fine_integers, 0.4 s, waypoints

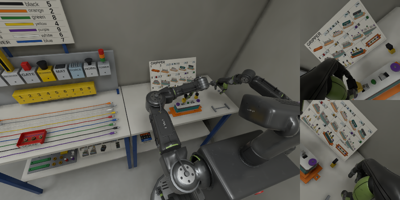R 507 -345 183, -1 -2 -100, 99 15 -1, 22, tips 15 21 124, 15 73 125, 6 44 74, -10 40 66, -22 39 59. L 521 -88 169, 0 1 -100, -100 0 0, 11, tips 16 -28 124, 16 -63 125, 7 -45 62, -10 -43 56, -22 -41 51. Base. Camera -38 390 815, 65 -24 -72, -28 -96 7
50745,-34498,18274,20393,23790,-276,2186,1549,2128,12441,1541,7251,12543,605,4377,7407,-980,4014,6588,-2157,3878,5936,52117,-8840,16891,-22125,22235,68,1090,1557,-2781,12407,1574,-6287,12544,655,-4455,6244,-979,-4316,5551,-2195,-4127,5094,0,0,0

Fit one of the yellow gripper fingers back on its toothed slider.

50758,-34559,18247,20398,23791,-273,2174,1542,2188,12437,1531,7251,12540,599,4386,7408,-982,4014,6597,-2057,3887,5966,52188,-10280,16071,-22043,22169,224,0,1682,-3940,12081,1728,-5139,12172,653,-4463,6246,-993,-4256,5566,-2159,-4127,5095,-3,1,0
